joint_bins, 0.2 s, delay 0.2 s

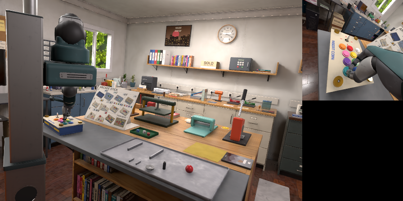R joints -77 67 122 -47 12, 137 421 84, -12 5 -99, 39 92 0, 0, tips 16 37 121, 17 53 121, 7 43 71. Torso joints 860. Base. Camera -138 -836 452, 58 80 -16, 82 -57 9

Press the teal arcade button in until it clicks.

128 129 127 128 128 14 128 129 127 128 128 128 128 128 127 128 128 128 128
